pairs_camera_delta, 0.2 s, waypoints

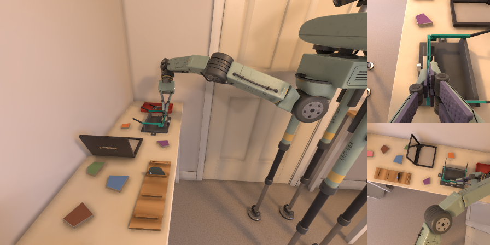R -97 -72 869, -5 98 -19, -100 -5 2, 1. Base. Camera 440, 3 -87 -48

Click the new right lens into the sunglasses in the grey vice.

rotation rx=+0.0 ry=+0.0 rz=-0.1 grip=-1 | base forward=+0 left=+0 turn_left=+0.0
